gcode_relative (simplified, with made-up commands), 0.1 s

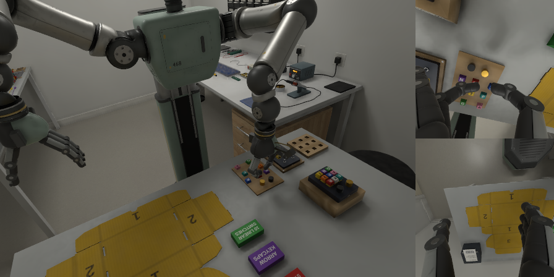R 420 -525 263, 0 0 -100, 0 100 0, 126, tips 0 -75 145, 23 74 147, 0 74 147, -23 74 147. L 553 34 63, 0 -1 -100, 27 -96 1, 17, tips 0 19 129, 23 -103 129, 0 -16 130, -23 -99 132. Base. Camera 998 -339 603, -76 33 -56, 46 88 -10

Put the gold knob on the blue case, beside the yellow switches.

T2 G91 G1 X-0.1 Y0.0 Z-11.0 A0.0 B0.0 C0.0 S14.5
T2 M100 (thumb) 0.0 1.3 0.8
T2 M100 (index) 0.0 -1.8 -2.8
T2 M100 (middle) 0.0 -5.5 2.9
T2 M100 (ring) 0.0 -1.9 -1.9
